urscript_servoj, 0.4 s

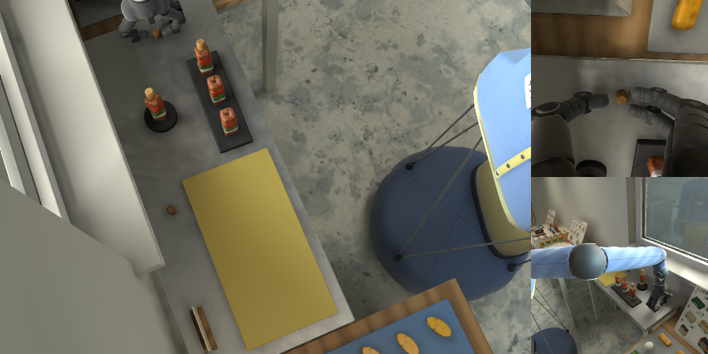R joints 106 44 -127 79 -67 16 -68, 876 -475 17, 0 -1 -100, -98 -22 0, 30, tips 0 -27 158, 15 26 160, -15 25 160. Torso joints 624. Base. Camera 717 325 1342, -4 -28 -96, -99 15 0
servoj([1.8548, 0.7601, -2.2177, 1.3732, -1.1719, 0.2706, -1.1863])
rq_move(204)
set_thumb([0.000, -0.027, 0.158])
set_index([0.015, 0.026, 0.160])
set_middle([-0.015, 0.025, 0.160])
set_torso([0.624])
set_base([0.000, 0.000, 0.0000])

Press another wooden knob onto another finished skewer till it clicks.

servoj([1.8366, 0.7599, -2.2154, 1.3704, -1.1572, 0.2598, -1.1838])
rq_move(203)
set_thumb([0.000, -0.028, 0.159])
set_index([0.015, 0.027, 0.160])
set_middle([-0.015, 0.026, 0.160])
